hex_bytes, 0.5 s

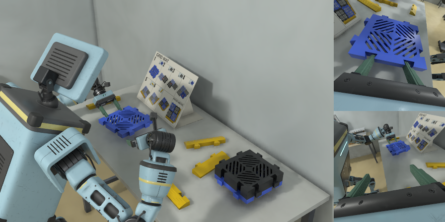R -114 889 1302, -38 45 81, 89 -6 46, 110. L -310 1108 1851, 55 59 -59, -73 0 -69, 78. Base. Camera 1978, -1 51 86, 100 3 0

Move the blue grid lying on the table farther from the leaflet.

80080080080080080000080080080080080080074987E69388C
